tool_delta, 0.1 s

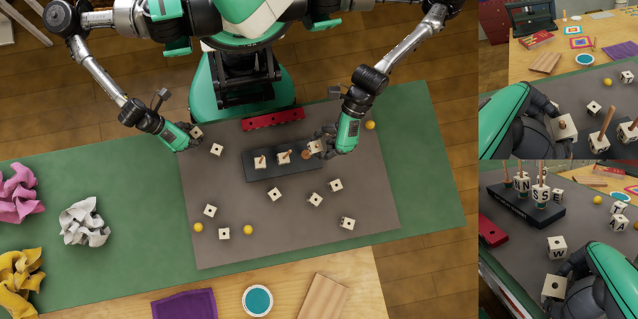R -137 1035 226, 41 87 28, 58 -1 -82, 16, tips 15 25 124, 15 68 125, 6 44 73, -10 41 64, -21 39 58. L 211 882 155, -50 86 -12, -23 0 97, 16, tips 15 -24 124, 15 -65 125, 7 -45 63, -10 -43 56, -22 -42 51. Base. Camera 1865, 0 99 14, 100 0 0

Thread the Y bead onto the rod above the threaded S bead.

R500500500500500500485t501512497i502488497m500500497r500500497l501501497 L479500535500500500485t500488497i502512497m500500500r500501500l500500500 B500500500
